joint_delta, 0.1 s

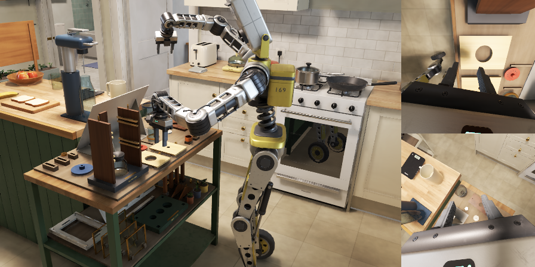R joints 128 15 -115 65 -86 103 101, 558 -206 451, 25 -51 -82, -90 -44 0, 60. L joints 57 48 -63 101 67 -97 105, 448 243 118, 2 4 -100, 86 -52 -1, 44. Torso joints 478. Base. Camera -42 1710 804, 19 -90 -38, -98 -21 1

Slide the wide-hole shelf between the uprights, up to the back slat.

R501499500498501501499500 L514411482421488509598489 T499 B500500500
